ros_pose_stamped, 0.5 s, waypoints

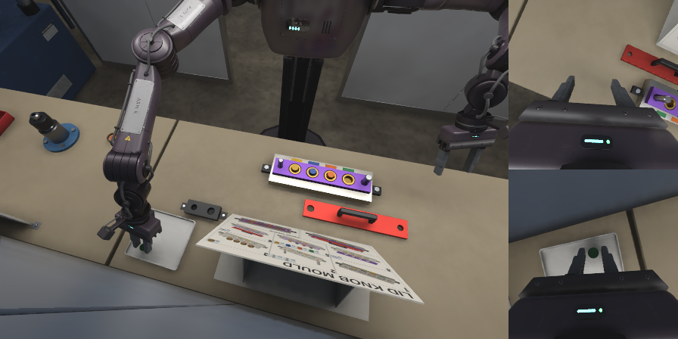R 741 -391 36, 45 -12 -88, -25 -97 0, 30. L 421 432 142, 49 12 -87, 25 -97 0, 70. Base. Camera 825 -18 767, -45 -12 -88, -17 98 -4
right_pose: {position: {x: 0.7411, y: -0.3911, z: 0.0365}, orientation: {x: 0.963, y: -0.123, z: 0.239, w: 0.032}}
right_gripper: {position: 0.0300}
left_pose: {position: {x: 0.4212, y: 0.4321, z: 0.1424}, orientation: {x: -0.958, y: -0.121, z: -0.258, w: 0.031}}
left_gripper: {position: 0.0696}
base: {forward: 0.0000, left: 0.0000, turn_left: 0.000}

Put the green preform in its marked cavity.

right_pose: {position: {x: 0.7410, y: -0.3908, z: 0.0393}, orientation: {x: 0.963, y: -0.118, z: 0.240, w: 0.030}}
right_gripper: {position: 0.0124}
left_pose: {position: {x: 0.4209, y: 0.4320, z: 0.1422}, orientation: {x: -0.958, y: -0.121, z: -0.258, w: 0.031}}
base: {forward: -0.0004, left: -0.0005, turn_left: 0.000}
